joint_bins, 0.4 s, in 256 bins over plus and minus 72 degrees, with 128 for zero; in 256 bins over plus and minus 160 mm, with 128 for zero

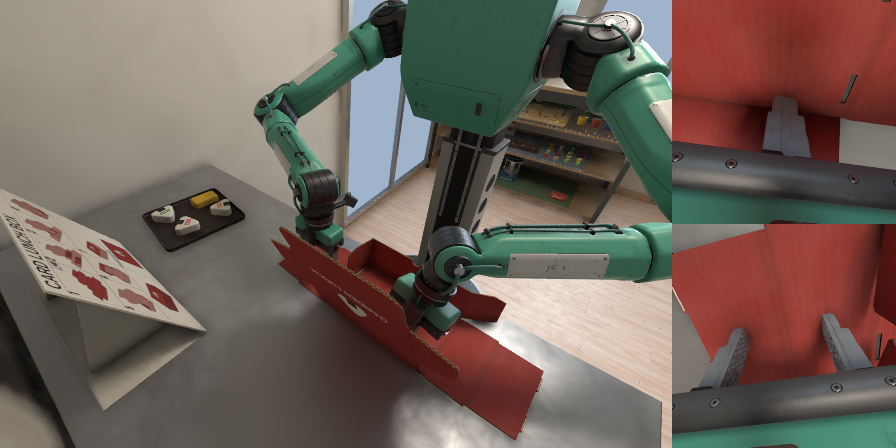R joints 59 24 -81 92 61 -87 66, 555 -60 15, 0 0 -100, -1 100 0, 69. L joints 53 45 -74 101 51 -68 51, 606 210 23, 31 -11 -94, 11 99 -8, 0. Torso joints 727. Base. Camera 940 350 570, -58 -54 -62, -68 73 0

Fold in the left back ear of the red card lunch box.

128 128 128 128 128 128 128 161 128 128 128 128 128 128 128 0 128 128 128 128
